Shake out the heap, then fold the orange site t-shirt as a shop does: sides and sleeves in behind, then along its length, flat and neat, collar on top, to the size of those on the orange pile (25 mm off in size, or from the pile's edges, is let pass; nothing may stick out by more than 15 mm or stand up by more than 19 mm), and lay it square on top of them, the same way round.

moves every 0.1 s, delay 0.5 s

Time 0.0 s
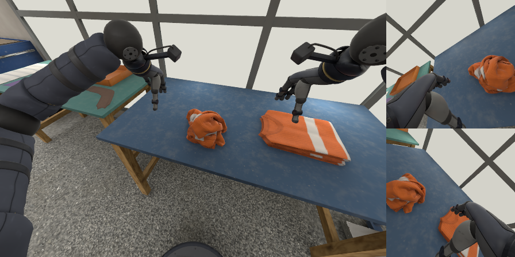C543 R572564336500600500507500600096t515488623i521606624m504606625r487607622l472604602e628553269 L469569356500600500493500400096t515512623i521394624m504394625r487393622l472396602e398553304 E504543

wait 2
Ri501500500r500489501l500498501
Ri502500500m501500500r500458494l502476507
Rm502500500r502436467l506446496
Rm502500500r503448447l507438468
Ri501500500r502476454l504461454
Rr501496475l502487462
Rr500500493l500501483
Rt500501500i500499500m500499500r500500496l501500495
R499503504500499501500t500509501i500488501m500491500l501500498
R496509510499497503500t500511501i500485501m500488500r500500499
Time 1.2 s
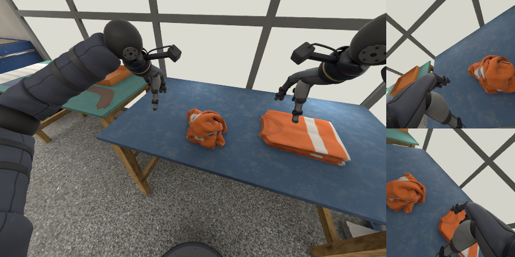C543 R572564336500600500507500600096t515488623i523606624m506606625r490540581l478542588e628553269 L469569356500600500493500400096t515512623i521394624m504394625r487393622l472396602e398553304 E504543

R494516518499495505500t500515501i500487500m500488500l500500499
R492521526499493507500t500512500i500489500m500488500
R490525530499492508500t500513500i500488500m500488500
R489526531499491509500t500513500i500488500m500488500
R490526531499491509500t500506500i500495500m500489500
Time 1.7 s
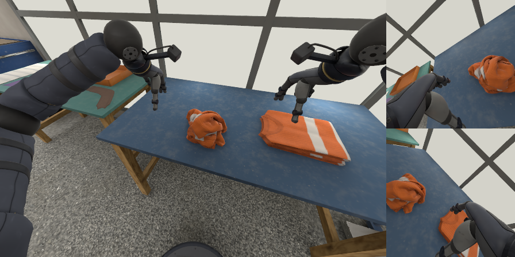C543 R571565337499600500506500600092t515493624i524598625m506601625r490540566l479539560e628554270 L469569357500600500493500400096t515512623i521394624m504394625r487393622l472396602e399553304 E504543

R490526530499492509500t500504500i500497500m500495500
R490526530499492509500t500503500m500496500
R490525531499492509500t500499500i500499500m500499500
R490525531499492509500t500507499i500496499m500495499r500500499l500500499
R489526531499492508500t500501500i500499500m500499500r500501500l501500500
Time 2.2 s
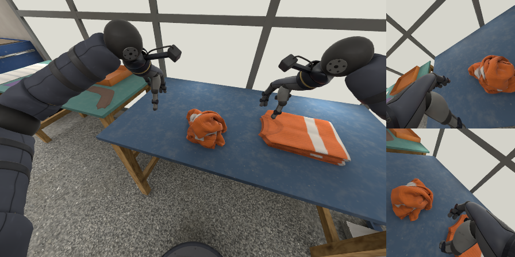C543 R566577351485599496491503600053t515513624i524579625m506582625r490540566l479539560e625562275 L469569357500600500493500400096t515512623i521394624m504394625r487393622l472396602e398553304 E504543

R489526531499492508500t500508499i500496500m500496499r500500499l500500499
R490525531499492509500t500499500i500501500m500502500r500500501l501500500e476511521
R490526531499492509500i500501500
R490525531499492508500
R491523527499493507500
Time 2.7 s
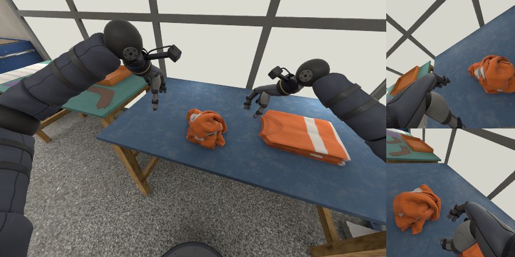C543 R559593370469594488474504596042t515518624i523575625m506575625r490540566l479539559e616571284 L469569357500600500493500400096t515512623i521394624m504394625r487393622l472396602e398553304 E504543

R493518520500494505500
R496510512500497503500
R499503505
hold
hold
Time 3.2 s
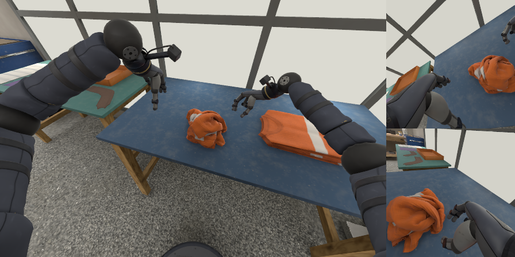C543 R553605384458588480460501592044t515517624i524576625m506577625r490540566l479539559e599576297 L469569356500600500493500400096t515512623i521394624m504394625r487393622l472396602e398553304 E504543

R500501499t500501500
R498504499500502500500t500505500i500496500m500496500
R496508498500504500500
R494513496500506500500i500496500m500496500
R492518494500508500500t500502500i500499500m500499500r500500499
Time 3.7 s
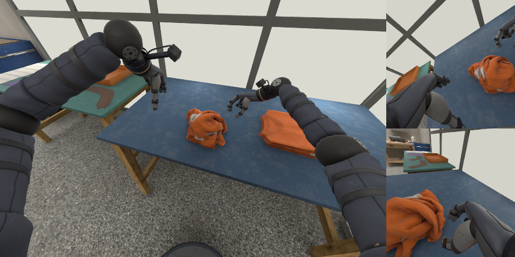C543 R552609389455587478456500590044t515517624i524576625m506577625r490540566l479539559e593576300 L469569357500600500493500400096t515512623i521394624m504394625r487393622l472396602e398553304 E504543

R490519494500509500500t501512498i500495499m500495499r500500498l500500498
R489519495500509500500t500502500i500499500m500499500r500500499l499500500
R489519496t501510498i500494499m500494499r500501498l500500499
R489519496500502500500t499494501i500502501m500501501r500500501l500500501
R491515497e499505498
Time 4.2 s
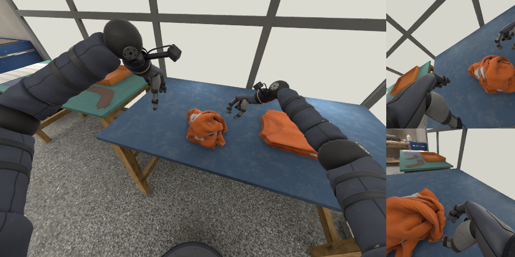C543 R550613388454587481463500593036t515522624i524572625m506573625r490540566l479539559e597581297 L469569357500600500493500400096t515512623i521394624m504394625r487393622l472396602e399553304 E504543

R494511498e500501499
R497505499i500501500e500500500
Re499502500
hold
hold
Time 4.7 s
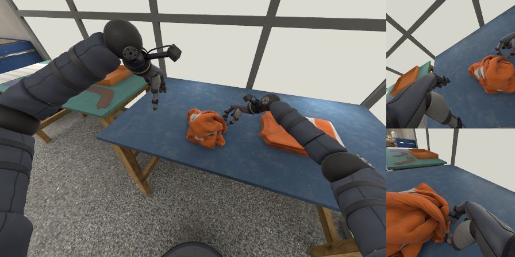C543 R544623385452587486472500596027t516527623i524569625m506569625r490540565l479539559e599586293 L469569357500600500493500400096t515512623i521394624m504394625r487393622l472396602e399553304 E504543

hold
Rt500504500i500496500m500496500
Rt500505500i500495500m500495500
Ri500495500m500495500
Rt500504500i500495500m500495500
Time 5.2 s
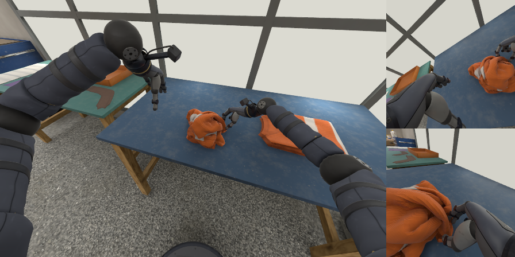C543 R543626385452587486472500596034t515522624i524571625m506571625r490540566l479539559e599587293 L469569357500600500493500400096t515512623i521394624m504394625r487393622l472396602e398553304 E504543

Rt500503500i500495500m500495500
Rt500503500i500495500m500495500
Rt500503500i500495500m500495500
Rt500504500i500495500m500495500
Rt500504500i500495500m500495500
Rt500504500i500494500m500495500
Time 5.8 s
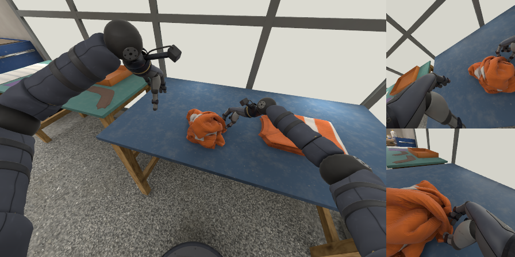C543 R543626385452587486472500596021t515528624i524564625m506564625r490540566l479539559e599587293 L469569357500600500493500400096t515512623i521394624m504394625r487393622l472396602e398553304 E504543

Rt500504500i500494500m500495500
Rt500504500i500494500m500494500
Rt500504500i500493499m500494499
Rt500505500i500493498m500494499
Rt500505500m500495500
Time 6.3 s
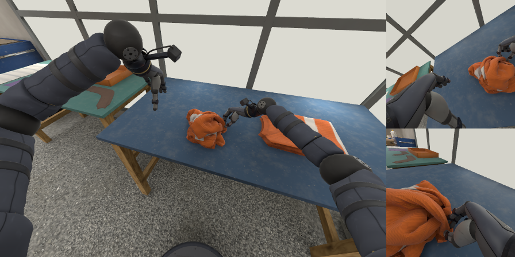C543 R543626385452587486472500596009t515533624i524557626m506557626r490540566l479539559e599587293 L469569357500600500493500400096t515512623i521394624m504394625r487393622l472396602e398553304 E504543

Rt500507500
Rt500504499i499499500m500498499
Rt502518494i497493497m499492495r500501499l500500499
Rt503530487i495486494m498486491r500500497l501500497
Rt505537481i493482492m498482489
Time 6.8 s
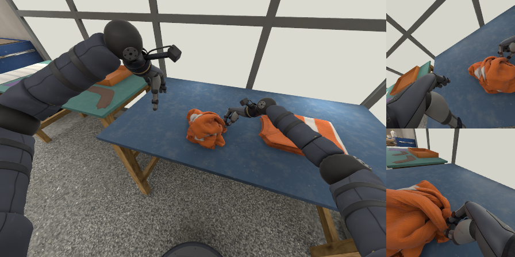C543 R543626385452587486472500596000t515536625i525550625m506550626r490540566l479539559e599587293 L469569357500600500493500400096t515512623i521394624m504394625r487393622l472396602e398553304 E504543

Rr500500497
Ri492486493r500500497l501501497
Ri493486493m497482489
Rt505536482i493485493r500500497
Rt505536482i493484492r500500497l500500498
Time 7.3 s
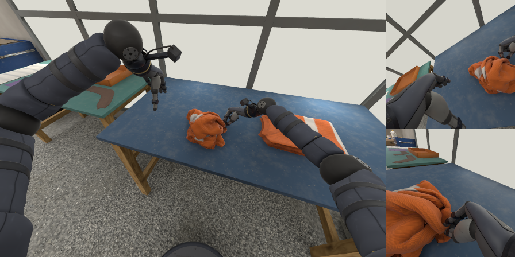C543 R543626385452587486472500596000t515538625i526547625m507549626r490540563l479539557e599587293 L469569357500600500493500400096t515512623i521394624m504394625r487393622l472396602e399553304 E504543

Rl500500498
Rr500501498
Rm497481489l500501499
R501499500r499501498l500501499
R502494500r499501499
R503488501l500501499
R505480501r500502499
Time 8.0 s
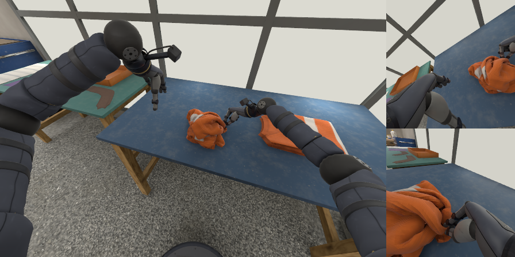C543 R543626385452587486472500596000t515539625i525548625m507549626r491540558l479540552e599587293 L469569357500600500493500400096t515512623i521394624m504394625r487393622l472396602e398553304 E504543

R507475501
R508472501
R507472502
R507473502
R508474501
R507478501
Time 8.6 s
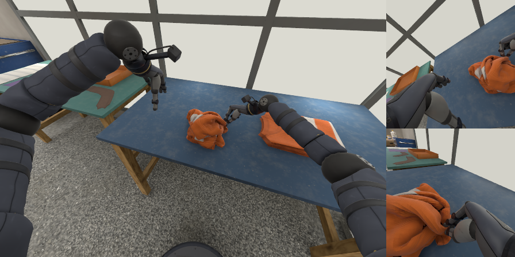C543 R545618385452587486472500596000t514538625i525548625m507549626r490543556l478542551e600584294 L469569357500600500493500400096t515512623i521394624m504394625r487393622l472396602e399553304 E504543

R504484501500500501500
R501492500
hold
R500500500
hold
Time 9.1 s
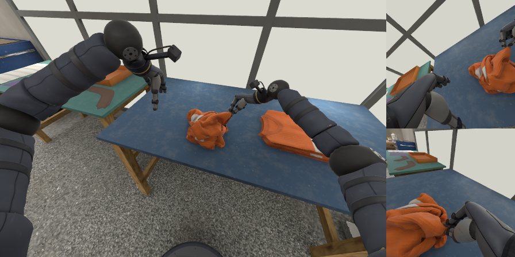C543 R549605386452587486472500596000t514538625i525548625m507549626r490543556l478542551e602577295 L469569356500600500493500400096t515512623i521394624m504394625r487393622l472396602e399553304 E504543

hold
R500500500
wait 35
Lr500501500
Li501500500m501500500r500518501l500505503
Li502500500r501548490l503533506
Lm502500500r502563461l507560489
Li502500500r502546449l507558460
Lr501519456l502531454
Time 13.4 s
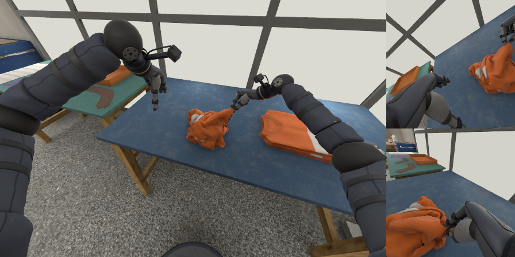C543 R549602387452586486472500596000t514539625i525548625m507549626r490543556l478542551e602577295 L469569357500600500493500400096t515512623i521394624m504394625r488393622l472396602e398553304 E504543

Ll501506468
Lr501500493l501499491
Lr501500498l501500498
Ll501500498
Lr500500499
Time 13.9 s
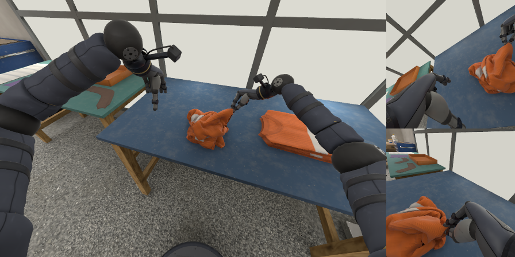C543 R549602387452586486472500596000t514539625i525548625m507549626r490543556l478542551e602577295 L469569356500600500493500400096t515512623i524395624m506394625r490460574l478462572e398553304 E504543

Ll500500498
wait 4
R500499500 L501500500t500499500i500501500m500501500
R501496501500501499500 L509503500500501500500t500491501i500512501m500509500
R502492503501502499500e502492501 L519506500500503500500t500488501i500515501m500512500
R504488504501503498500 L531510500500505500500t500485501i500513500m500512500
R506485505500504498500 L539513499500506500500t500488500i500511500m500512500
R505483506500505498500 L543515499500507500500t500488500i500512500m500512500
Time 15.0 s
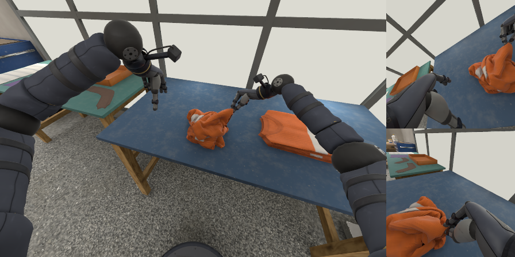C543 R549602387452586486472500596000t514539625i525548625m507549626r490543556l478542551e602577295 L469569357500600500493500400096t515512623i524395624m506394625r490460566l479461560e399553304 E504543

R505483507501505497500 L543515500500507500500t500487500i500512500m500512500
R504483506501505497500 L542515500500507500500t500494500i500505500m500511500
R505483506500505497500 L542516500501507500500t500496500i500503500m500505500e528503510
R505483506500505497500 L542517499501507499500t500497500m500504500
R505482505501505497500 L541519500500507499500t500498500i500502500
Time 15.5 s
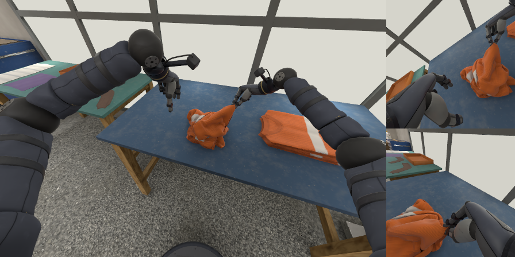C543 R551596389454588490479500598000t514538625i525548625m507549626r490543556l478542551e602571296 L486575357500600500484500401064t515493624i524416625m506412625r490460566l479461560e409555310 E504543

R506483505501506498500 L538523500500505500500t501488498i499507499m500506498r500500498l500500498
R507484504500506499500 L536526499t500497500i500502500m500502500r499500500l501500500
R507485504500507500500 L534529499500501499500t500501500i500499500m500499500r500500501
R507485503500507500500 L531532500r500500501l500500501
R507485503500507500500 L529534500
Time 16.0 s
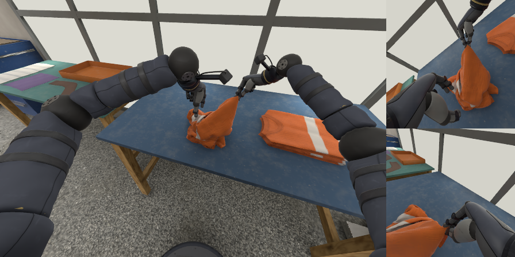C543 R554586393458591495488500599000t515538625i525548625m507549626r490543556l478542551e601565298 L509583357500600500471500404047t515485624i524423625m506423625r490460566l479461560e426558316 E504543

R507485502500507500500e502488499 L527534500t500501500e524512500
R506488501500505500500 L522528500e519510499
R505491501500504500500 L515519500
R502496501 L508510499
hold
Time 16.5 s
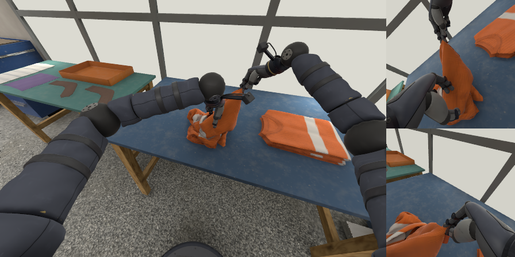C543 R558578395458591500501500600000t515538625i525548625m507549626r490543556l478542551e601560298 L527600357500600499469499405045t515483624i524423625m506423625r490460566l479461560e441566318 E504543

hold
hold
hold
hold
hold
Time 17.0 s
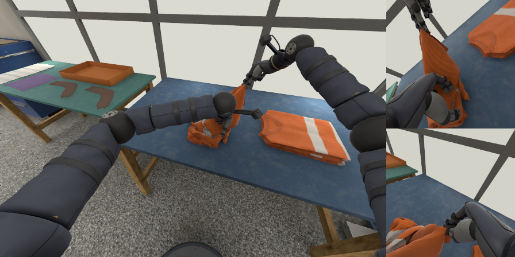C543 R560575396458591503507500600000t515538625i525548625m506549626r490543556l478542551e601558298 L534610357500600500469500405045t515483624i524423625m506423625r490460566l478461560e447570317 E504543

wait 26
L501503500501503501500t500498500i500501500m500501500
L503507500501506501500t500496500
L505511500501510502500t501485498i499507499m500506499r500500498l501500498
L507513500502513502500t500497500i500501500m500501500r500500499l501500500
L507514500502515502500t501487497i500507499m500507498r500500498l500500498
L507514500502515502500t499506501i501499501m500500501r500500501l500500501
L506514500502514502500
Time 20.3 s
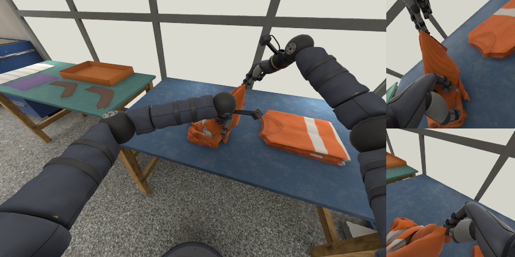C543 R560575396458591503507500600000t515538625i525548625m506549626r490543556l478542551e601558298 L535610357499600500466500406044t515483624i524424625m506423625r490460566l478461560e447570317 E504543

L506514500501514502500
L505515502501511502500i500499500
L503517503501508502500
L500521504
L498522505e499508498
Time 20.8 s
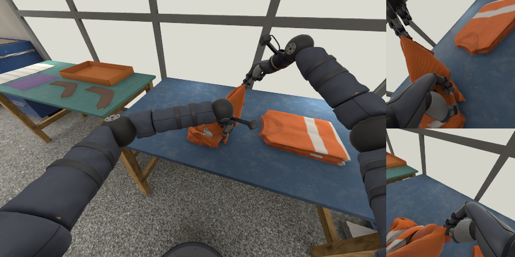C543 R560575396458591503507500600000t515538625i525548625m506549626r490543556l478542551e601558298 L538618357496600504444501417030t516474623i524429625m506428625r490460565l479461559e447574317 E504543

L497518505
L498512505
L499507502
L499503500
L499502500500500500500
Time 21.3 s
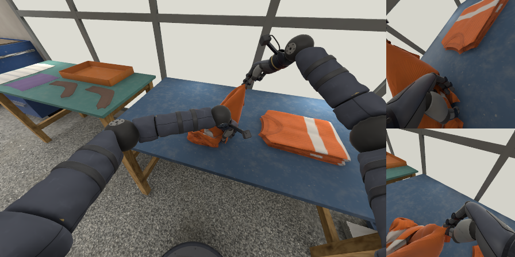C543 R560575396458591503507500600000t515538625i525548625m506548626r490543556l478542551e601558298 L539629359493600506432500427038t515479624i524427625m506427625r490460566l479461560e448578316 E504543

hold
Lm501498501
L499502500
hold
Lm500497501
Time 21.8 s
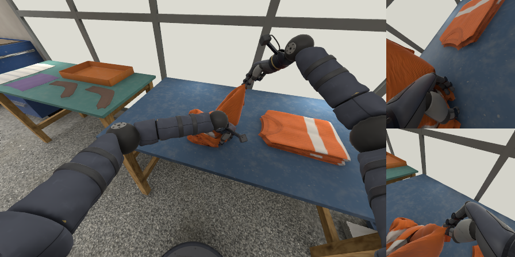C543 R560574396458591503507500600000t515538625i525548625m506548626r490543556l478542551e601558298 L539631360494600507432501427037t515479624i524427625m506428625r490460566l479461560e448579316 E504543

hold
hold
Lm500497501
Lm500496501
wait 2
Lm500497502
Lm500497502
hold
Lt500495500i500505500m500503501
Lm500505500
Lt500495500i500505500m500505500
Lt500496500i500505500m500505500
Lt500496500i500505500m500505500
Lt500496500i500505500m500505500
Lt500496500i500506500m500504500
Lt500496500i500506500m500504500
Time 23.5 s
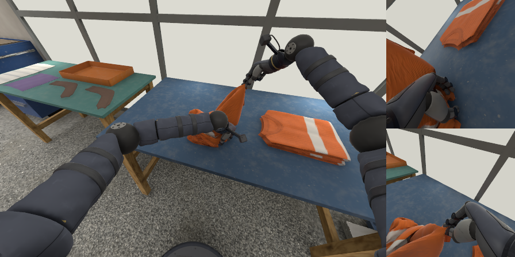C543 R560575396458591503507500600000t515538625i525548625m506548626r490543556l478542551e601558298 L539631361494600507432501427030t515476624i524431625m506430625r490460566l479461560e448579316 E504543

Lt500496500i500506500m500504501
Lt500496500i500506500m500504501
Lt500495500i500507499m500505500
Lt500495500i500507500m500505500
Lt500495500i500506500m500505500
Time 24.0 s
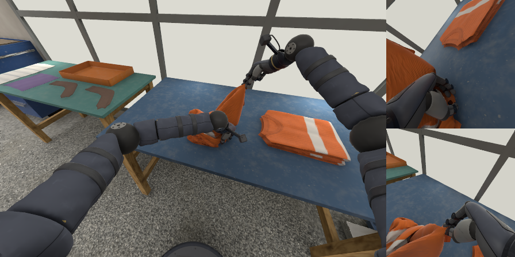C543 R560575396458591503507500600000t515538625i525548625m506548626r490543556l478542551e601558298 L539631361494600507432501427018t515470624i524438626m506436625r490460566l479461560e448579316 E504543

Lt500494500i499506499m500505500
Lt500494499i499506498m500505500
Lt500493499m500505500
Lt501495499m500503500
Lt502483495i497507498m500506497r500500499l500500499
